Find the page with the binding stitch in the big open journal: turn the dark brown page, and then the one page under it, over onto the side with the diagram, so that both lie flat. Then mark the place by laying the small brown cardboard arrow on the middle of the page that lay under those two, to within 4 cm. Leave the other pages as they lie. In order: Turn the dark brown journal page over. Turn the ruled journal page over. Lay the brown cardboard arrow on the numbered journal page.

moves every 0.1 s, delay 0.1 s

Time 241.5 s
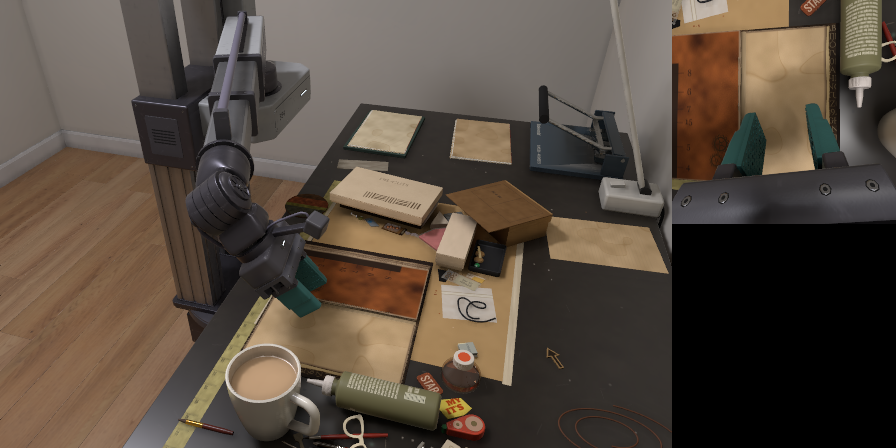C534 R495632393561578490482501402038e462594423

R556501492500512501500
R556501492500512501500
R556501492500512501500
R556501492500512501497
R556501492500512501500
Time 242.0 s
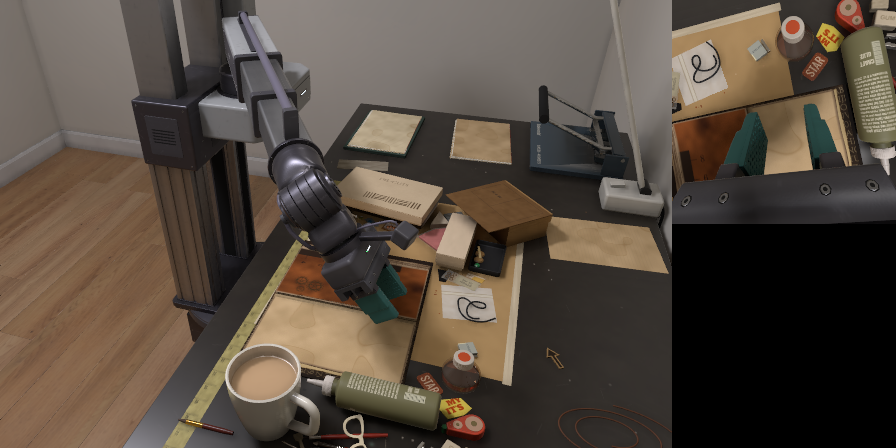C534 R523633390556580479463501407036e489594424

R556501492500512501500
R556501493500512501500
R556501493500512501500
R555501493500512501500
R555501494500512501497
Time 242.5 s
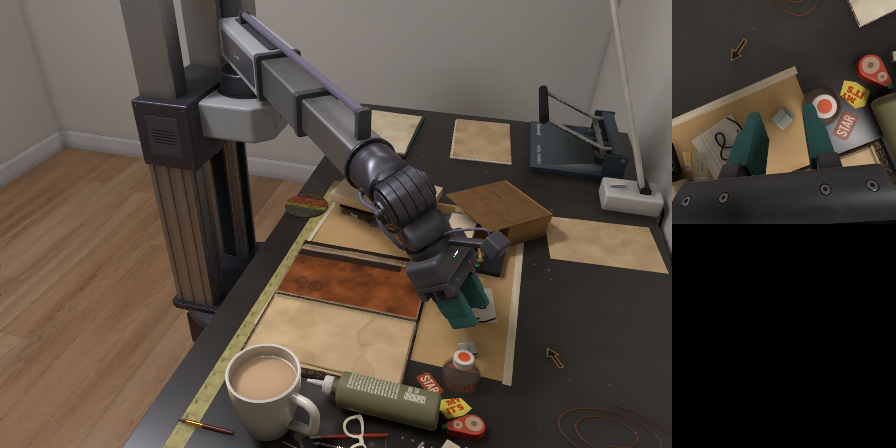C534 R551634386549581468444501417036e516594424

R556501495500512501500
R557501495500512501500
R556501494500512501497
R550501495500512501500
R532500498
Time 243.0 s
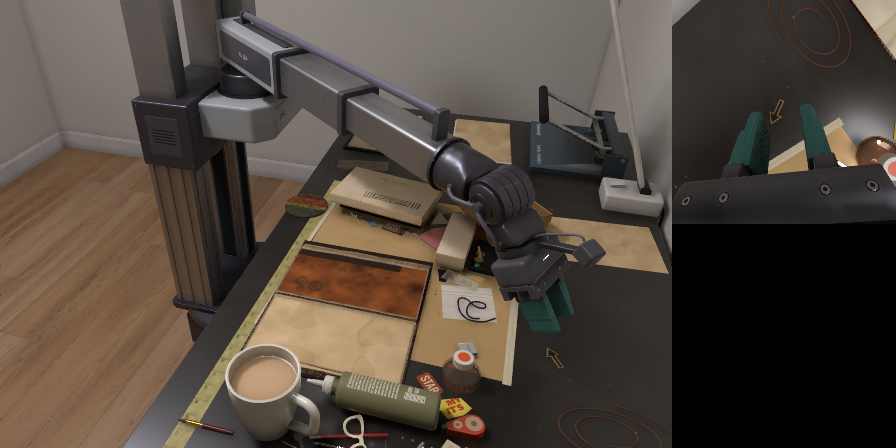C534 R578634383540582459428500431032e545594424

R512500499
R501499500
hold
hold
R499500500500501500500
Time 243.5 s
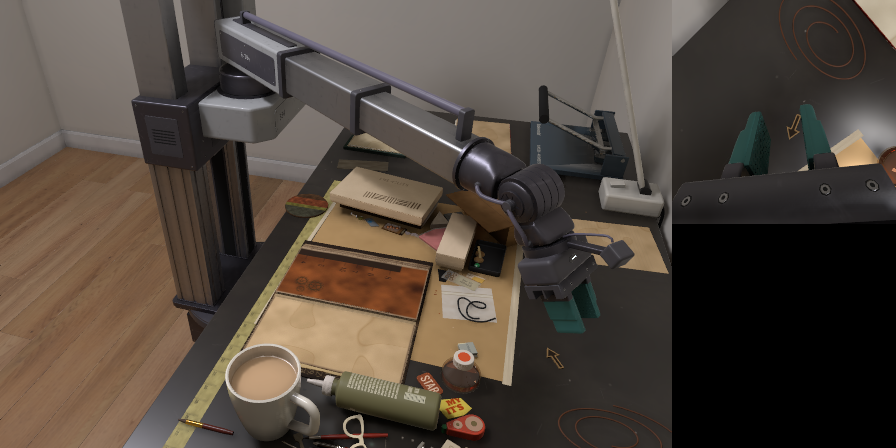C534 R582634383539582458427500432032e549594424

R499500499
R501500494500500500500
R501500489
R501500490
hold
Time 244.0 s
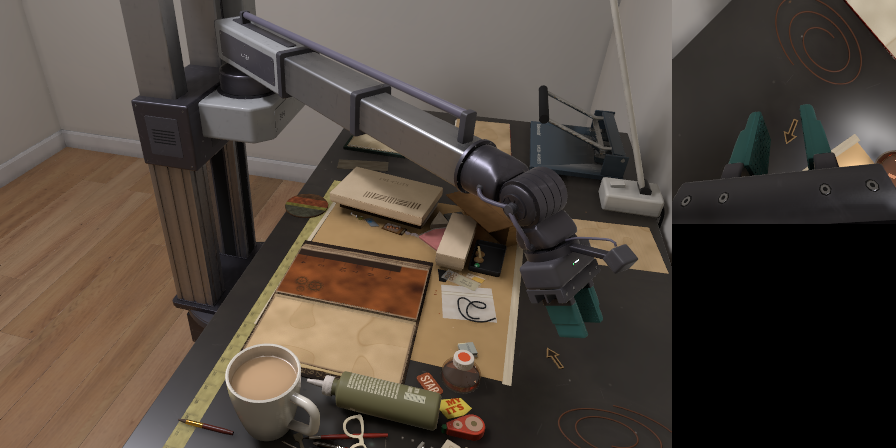C534 R582634380538582458426500432032e549594421

hold
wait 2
R500501500
R500505500e500505500
R500513500e500513500
R500522500e501520500
